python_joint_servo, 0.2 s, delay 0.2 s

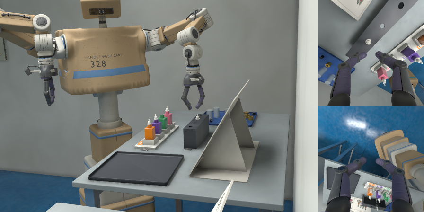R joints 140 54 -122 139 -75 24 14, 269 -326 1071, 0 0 -100, -92 40 0, 23, tips 0 -20 146, 0 20 146. L joints 114 29 -123 96 -67 18 -115, 417 261 993, -1 -1 -100, -1 -100 1, 21, tips 0 19 146, 0 -18 147. Torso joints 558. Base. Camera 1822 -567 1357, -88 41 -21, 43 90 -5
right.servo_j([2.437, 0.945, -2.135, 2.433, -1.317, 0.425, 0.247])
right.gripper.move(0.023)
right.move_thumb(0.000, -0.020, 0.146)
right.move_index(0.000, 0.020, 0.146)
left.servo_j([1.983, 0.500, -2.140, 1.681, -1.165, 0.319, -2.011])
left.gripper.move(0.021)
left.move_thumb(0.000, 0.019, 0.146)
left.move_index(0.000, -0.018, 0.147)
torso.move(0.558)
base.move(0.000, 0.000, 0.000)

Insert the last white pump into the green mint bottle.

right.servo_j([2.438, 0.946, -2.134, 2.434, -1.317, 0.426, 0.247])
left.servo_j([1.944, 0.474, -2.151, 1.572, -1.156, 0.317, -1.984])
left.move_index(0.000, -0.019, 0.146)
